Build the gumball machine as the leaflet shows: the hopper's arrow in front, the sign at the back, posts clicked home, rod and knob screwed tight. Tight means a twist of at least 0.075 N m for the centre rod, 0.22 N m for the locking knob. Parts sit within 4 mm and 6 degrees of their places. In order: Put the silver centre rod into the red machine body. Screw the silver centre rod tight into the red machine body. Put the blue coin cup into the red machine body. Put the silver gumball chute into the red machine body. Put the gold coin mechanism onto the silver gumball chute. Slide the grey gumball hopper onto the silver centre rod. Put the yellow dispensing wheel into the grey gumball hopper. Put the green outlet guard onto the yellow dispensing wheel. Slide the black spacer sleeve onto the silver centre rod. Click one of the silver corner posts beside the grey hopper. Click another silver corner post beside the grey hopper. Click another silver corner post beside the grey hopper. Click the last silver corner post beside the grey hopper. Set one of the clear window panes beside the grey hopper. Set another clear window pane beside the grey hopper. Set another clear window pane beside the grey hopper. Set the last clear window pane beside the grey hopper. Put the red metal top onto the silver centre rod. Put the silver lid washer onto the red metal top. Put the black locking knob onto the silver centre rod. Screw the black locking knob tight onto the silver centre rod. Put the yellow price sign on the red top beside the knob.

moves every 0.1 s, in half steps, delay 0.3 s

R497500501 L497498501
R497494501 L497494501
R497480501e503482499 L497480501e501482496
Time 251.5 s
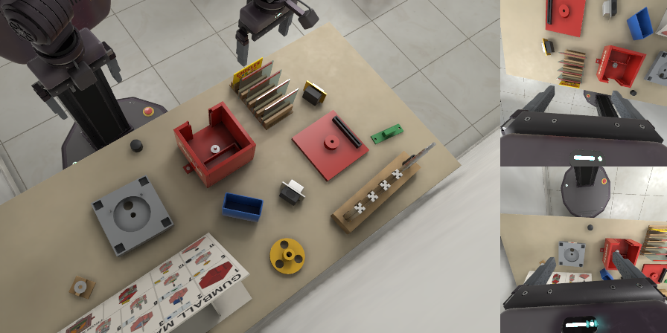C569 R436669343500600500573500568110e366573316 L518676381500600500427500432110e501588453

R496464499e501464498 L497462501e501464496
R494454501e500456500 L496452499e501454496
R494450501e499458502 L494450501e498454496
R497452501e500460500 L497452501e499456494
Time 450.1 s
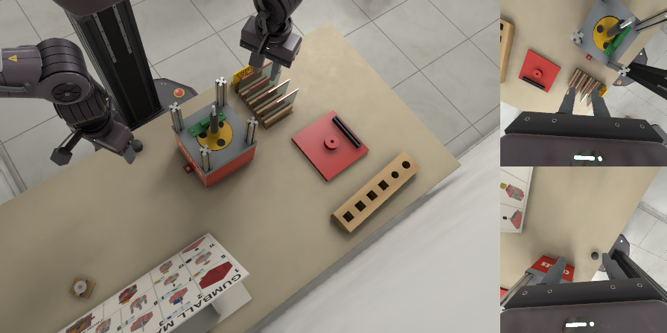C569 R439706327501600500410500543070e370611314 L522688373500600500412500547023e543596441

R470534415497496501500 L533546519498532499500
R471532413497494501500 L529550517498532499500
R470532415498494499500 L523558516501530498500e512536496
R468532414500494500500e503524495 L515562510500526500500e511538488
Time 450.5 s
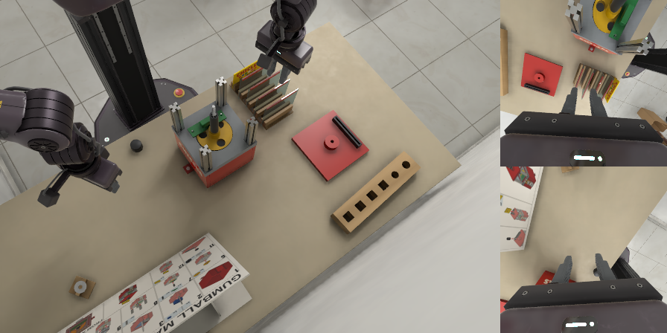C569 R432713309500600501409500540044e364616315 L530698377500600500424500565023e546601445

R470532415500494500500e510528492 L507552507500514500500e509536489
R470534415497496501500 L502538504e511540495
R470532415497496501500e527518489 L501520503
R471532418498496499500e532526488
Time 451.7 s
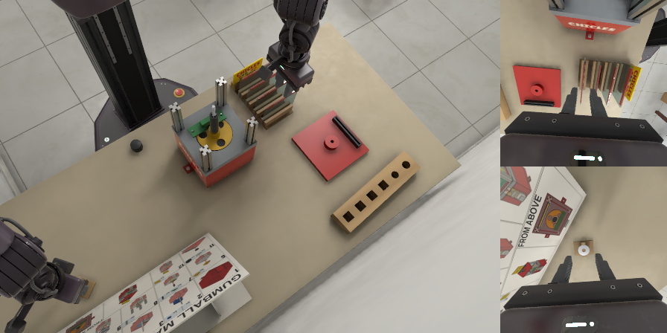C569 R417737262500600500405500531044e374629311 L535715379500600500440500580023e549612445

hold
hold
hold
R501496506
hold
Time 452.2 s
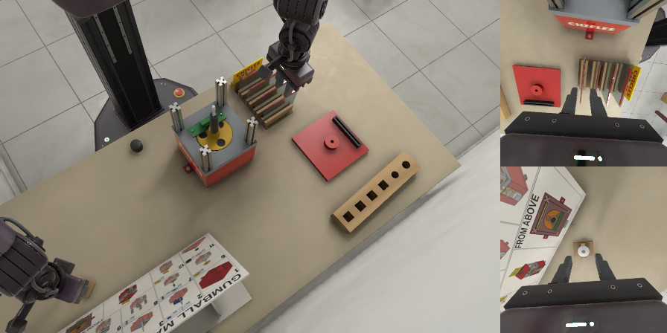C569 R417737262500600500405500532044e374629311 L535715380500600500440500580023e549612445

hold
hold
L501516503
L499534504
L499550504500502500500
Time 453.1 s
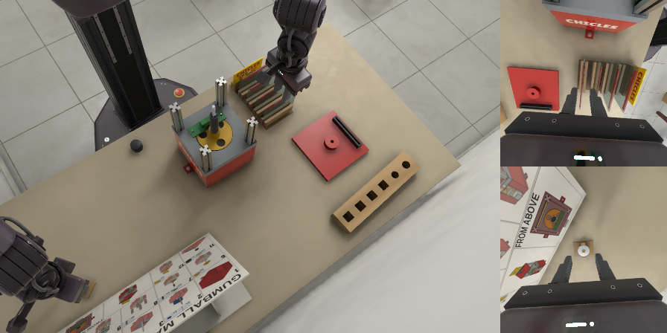C569 R417737262500600500405500532044e374629311 L535723380500600501440499580023e550617442

hold
hold
L501498503498500499477
hold
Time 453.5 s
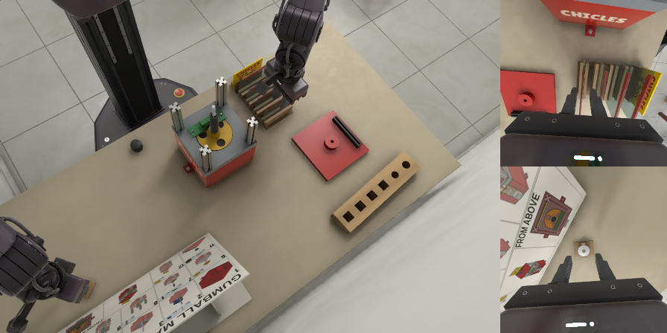C569 R417737262500600500405500532044e374629311 L535730380500600501441500580023e550620440

R501498503
hold
hold
hold
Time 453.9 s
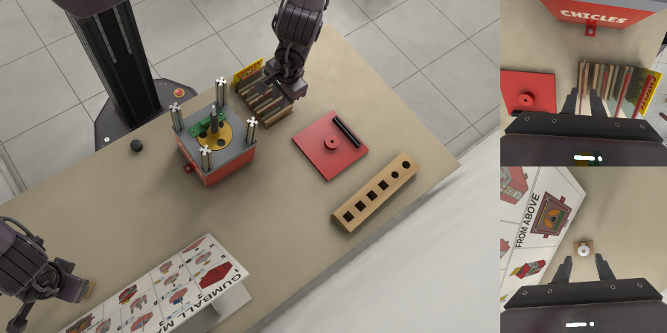C569 R417737262500600500405500532044e374629311 L535730380501600500440500580019e550620441

hold
hold
L501486503
L501468503
L499452502
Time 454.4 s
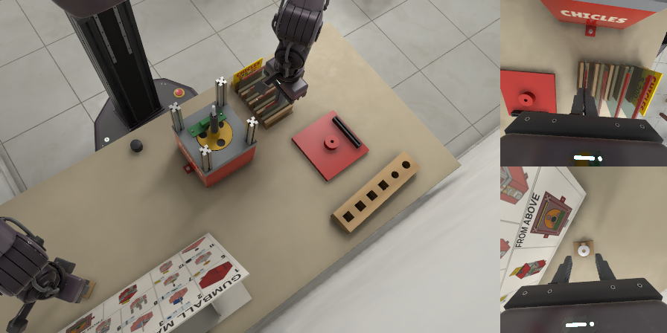C569 R417737262500600500405500532044e374629311 L535730380501600500440500580002e550620441

L498440499
L499424487
L498414470
L496420445
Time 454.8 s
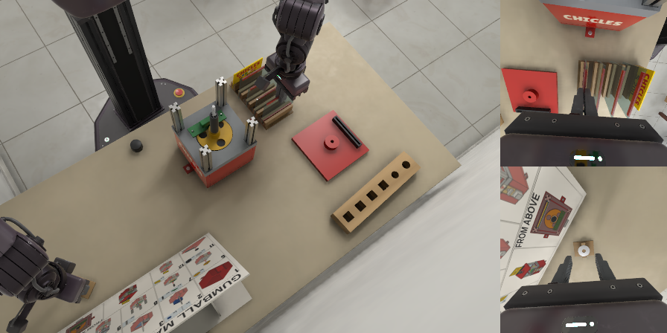C569 R417737262500600500405500532044e374629311 L535722380501600500441501580002e550615444

L495434425
L491448412e468472418
L484456408
L471458411499502502500
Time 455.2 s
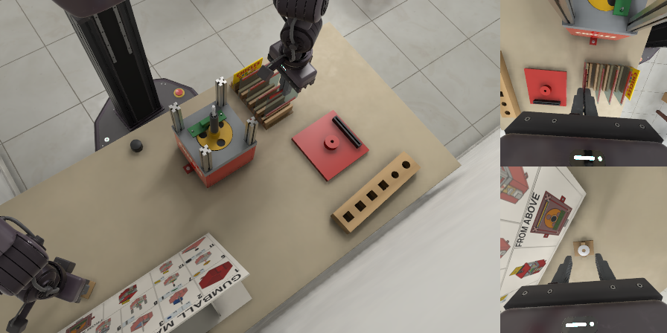C569 R417737262500600500405500532044e374629311 L534705370500600500440500580002e547609437

L458456422499508502500e446470423
L448450434498532499500e437458432
L440450446498556499500e440464443
L437456461500568500500e446470455
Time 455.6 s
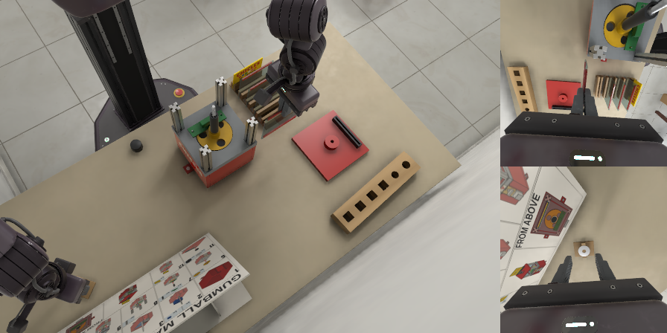C569 R417737262500600500405500532044e374628311 L530695349499600500442499581002e537602419

L440460472500570500500e451472465
L440464482497570501500e456472476
L439466491497570501500
L435466500500570500500
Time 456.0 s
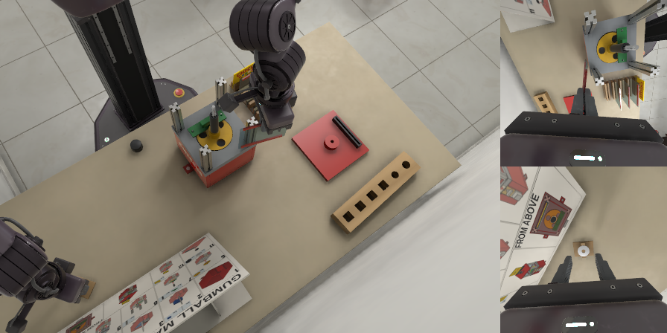C569 R417737262500600500405500532044e374628311 L516684337500600500481500598002e525594409

L432468508500570500500
L430470516500570500500
L428472524500568500500
L422474530500564500500
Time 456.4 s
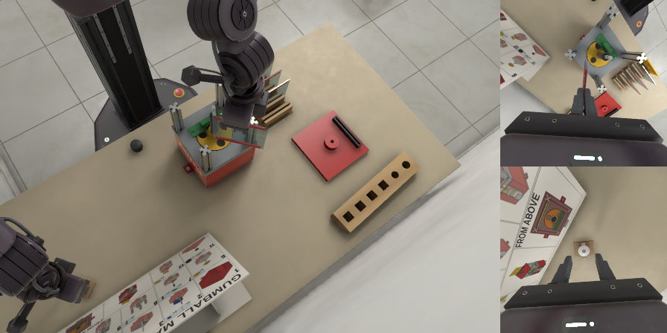C569 R417737262500600500405500532044e374628311 L502677335500600500535500594002e518587408

L422480530500556500500
L444500523500532500500
L469516513501510503500
L491514506
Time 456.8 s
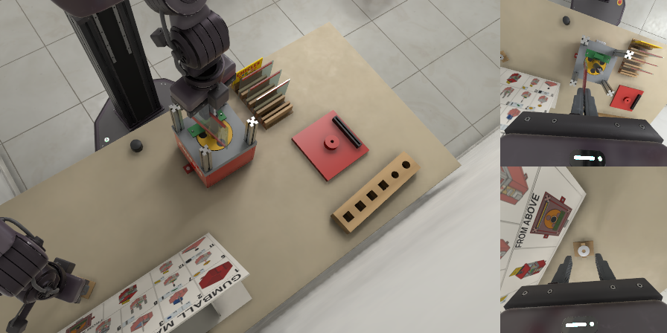C569 R417737262500600500405500532044e374628311 L485671340501600499576500565002e512581409

hold
hold
hold
hold
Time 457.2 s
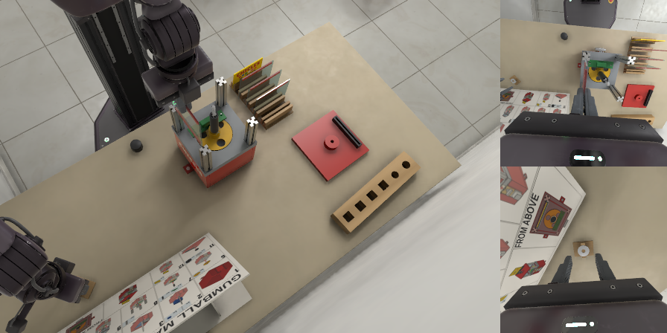C569 R417737262500600500405500532044e374628311 L479674342500600500582500557002e512582408

hold
hold
L502500504
hold
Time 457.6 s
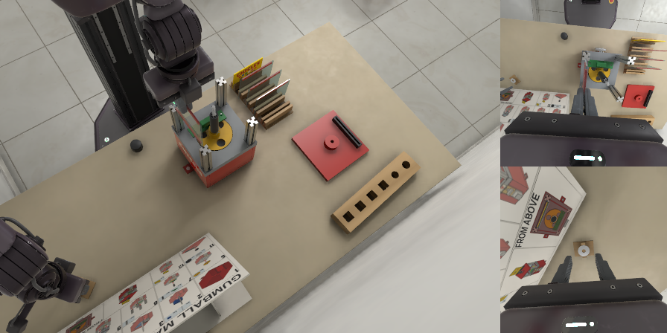C569 R417737262500600500405500532044e374628311 L479673342500600500582500558002e512582409

hold
L499498504
hold
L499502504
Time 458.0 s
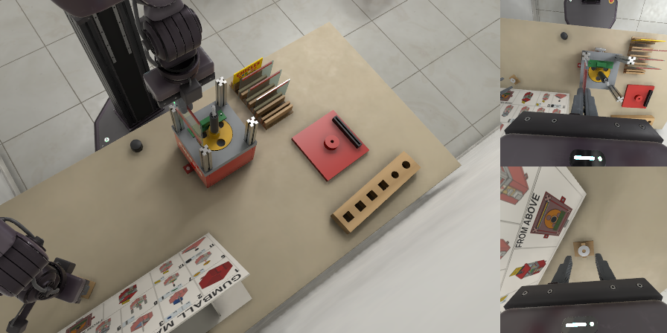C569 R417737262500600500405500532044e374628311 L480674342499600500582500558002e512582409

L502508504
L502508504
L502504504
hold
L499498504
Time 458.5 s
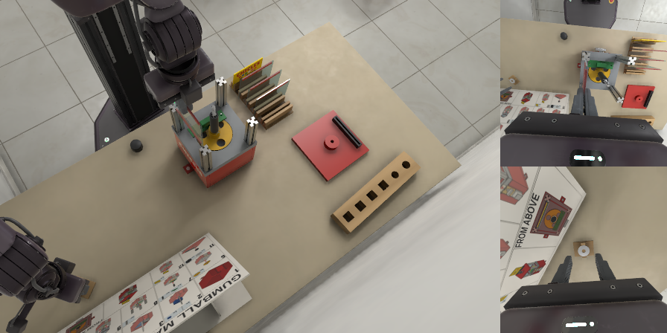C569 R417737262500600500405500532044e374628311 L480675342499600500582500558002e513583408

hold
hold
L501500503
L501504503
L501508503
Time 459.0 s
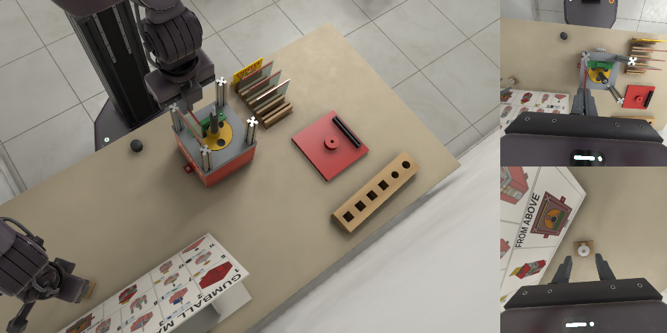C569 R417737262500600500405500532044e374628311 L480675342499600500582500558002e513583408

L501508503
L499504504
hold
hold
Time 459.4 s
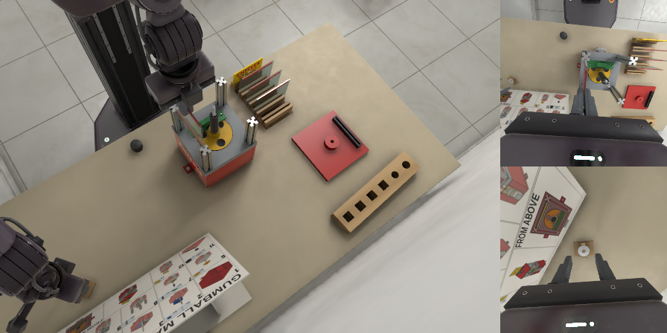C569 R417737262500600500405500532044e374628311 L480677342500600500582500558002e513583408

hold
L499518504
L499538504499500497500
L501556503
L501568503
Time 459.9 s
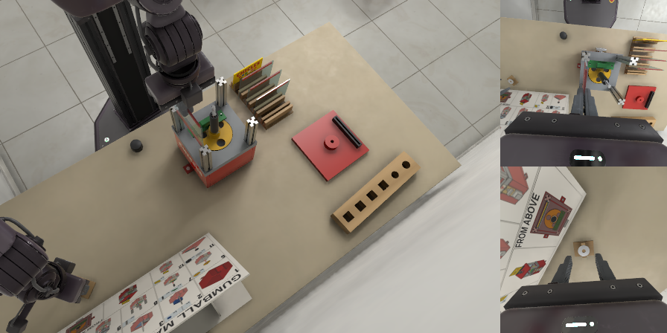C569 R417737262500600500405500532044e374628311 L480677342500600500582501558002e513584407

L499572504
L499568504
L501550503
L501530503
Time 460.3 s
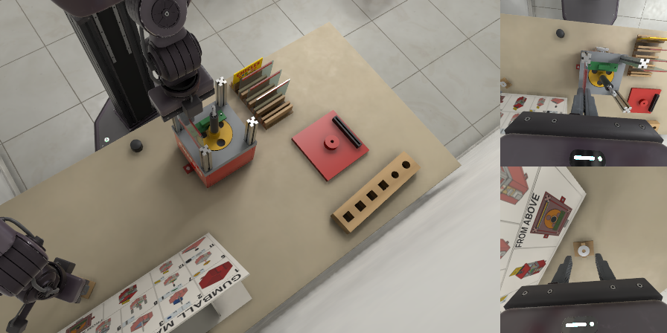C569 R417737262500600500405500532044e374628311 L480691342501600500582499558002e514592402

L499512504
hold
hold
L501500503500500500511
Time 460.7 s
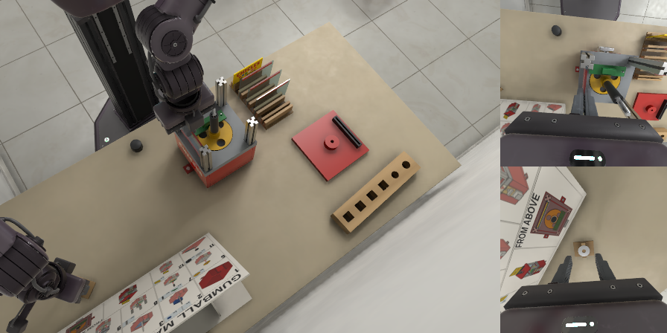C569 R417737262500600500405500532044e374628311 L480701342501600500582499558002e515596400

hold
hold
hold
hold
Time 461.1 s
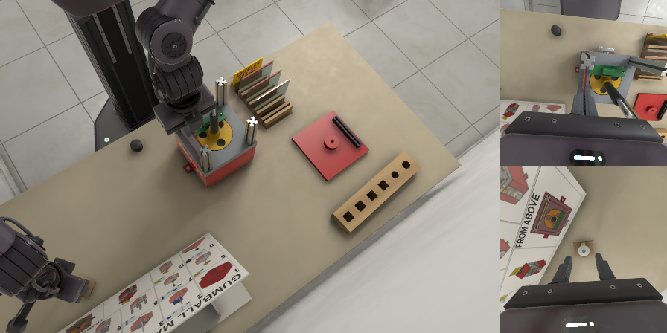C569 R417737262500600500405500532044e374628311 L479701342501600500582499558002e514596399

hold
hold
hold
hold
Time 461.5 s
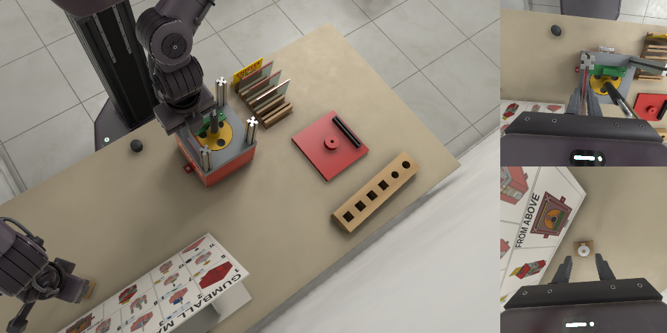C569 R417737262500600500405500532044e374628311 L479701342501600500582499558013e514596399

L501482503
L501466506500500500510
L502450508500502500500
L502440518499508502500
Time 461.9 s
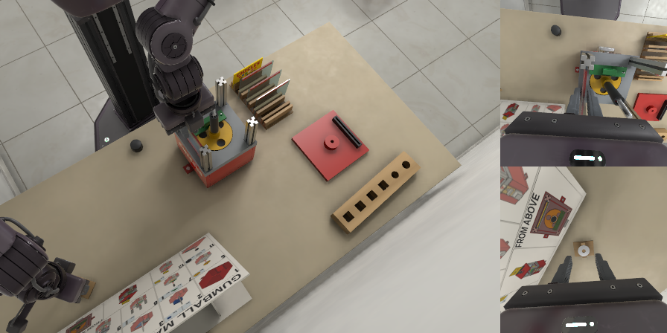C569 R417737262500600500405500532044e374628311 L479700342501600500582499558013e515596400

L513452552500524500500e519460544
L524470586500540500500e534460561
L537490599500550500500e544470570
L549506600500558500500e544480570
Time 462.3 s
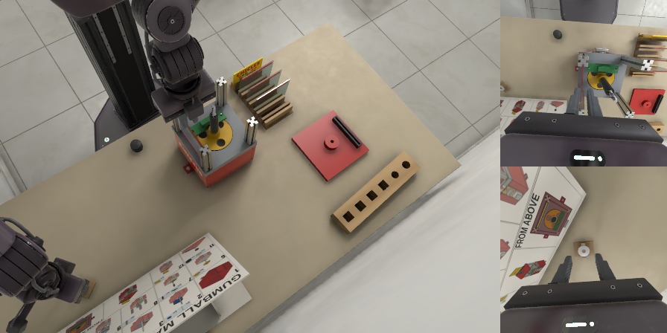C569 R417737262500600500405500532044e374628311 L481689347501600500587500550021e517588407

L559514592502562501500
L568512582502564501500
L577512573501564498500
L583512567501566498500e545518576
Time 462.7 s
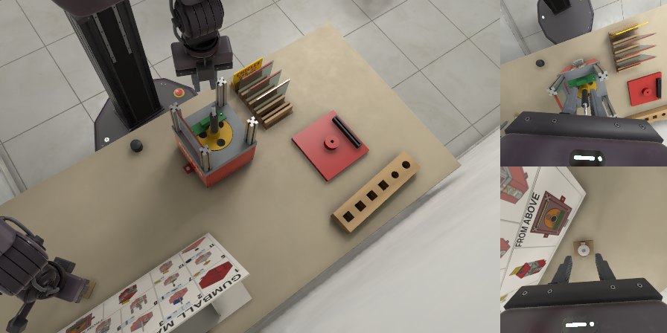C569 R417737262500600500405500532044e374628311 L491689368500600499600500509023e527583424

L589512554500566500500e557544577
L597516543500564500500e556560571
L599528532501562498500e548568554
L590546519501558498500e542574535
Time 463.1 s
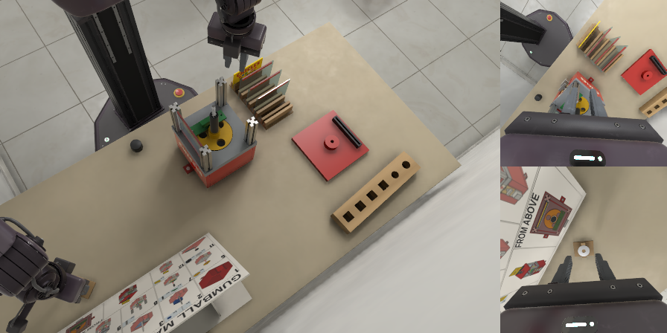C569 R417737262500600500405500532044e374629311 L509692382500600499592500460023e538587443

L563570511501548498500e535576509
L534584506501538498500e527572492
L512572503500522500500e517558485
L501550503498508499500e509536489
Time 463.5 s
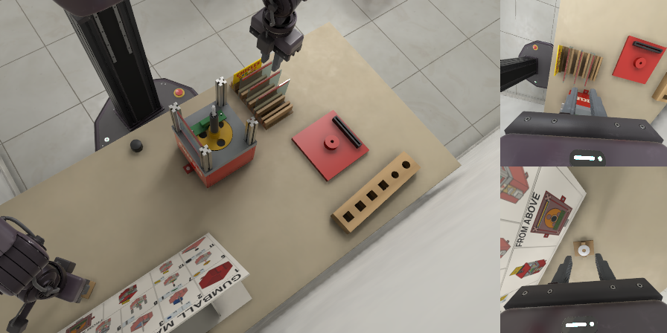C569 R417737262500600500405500532044e374629311 L528703387500600500567500426023e548603452

L499524502
hold
hold
hold
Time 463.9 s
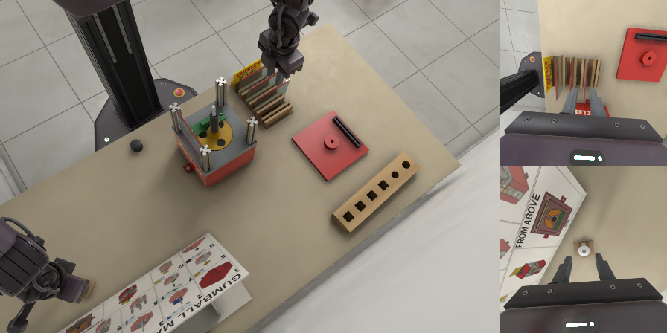C569 R417737262500600500405500532044e374628311 L530715387500600500559500420023e550611451

hold
hold
L499500502
L500500500
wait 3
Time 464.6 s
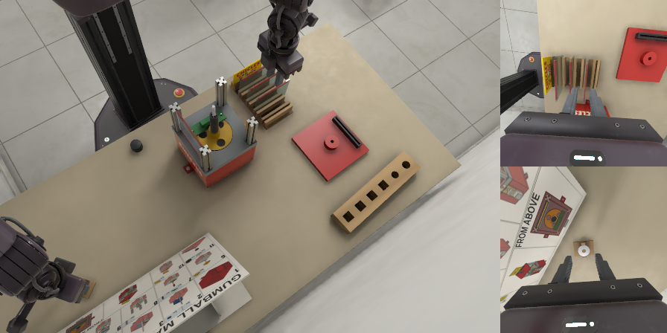C569 R417737262500600500405500532044e374628311 L529715387500600499559499420023e550611450

L502516504
L502534504
L503550502e506538487
L502558504502500501500e508548488
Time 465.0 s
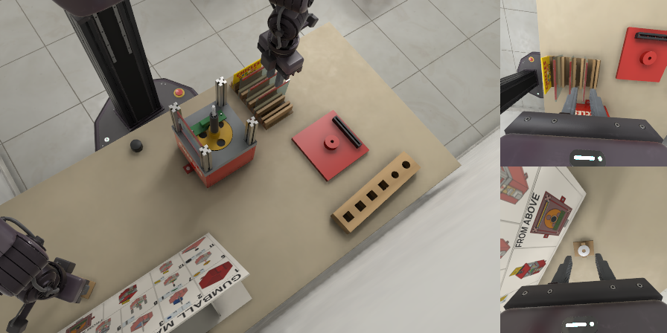C569 R417737262500600500405500532044e374628311 L530716387500600500559500420023e550612450

L501550503e505544489
L499532502e503536495
L498514503
hold
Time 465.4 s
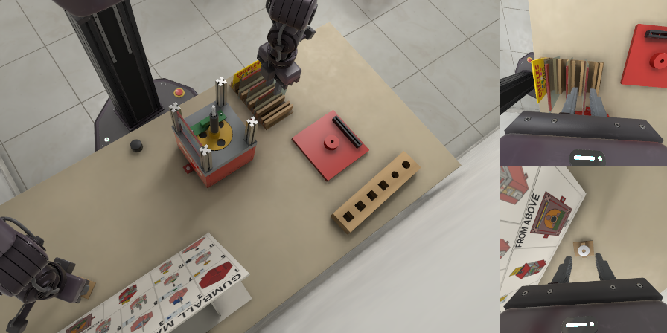C569 R417737262500600500405500532044e374629311 L530728387499600501560501420023e551621447

L501500503
L501500503498500499477
hold
hold
